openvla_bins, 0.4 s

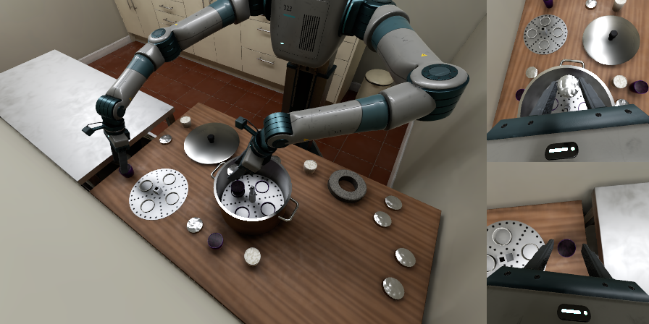R -504 10 910, -23 75 63, -65 -60 48, 71. L -26 26 748, -44 40 81, 33 -76 56, 57. Base. Camera 1586, -4 -60 -80

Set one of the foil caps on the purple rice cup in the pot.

129 140 144 128 128 128 142 129 157 165 128 128 128 109 128 128 128
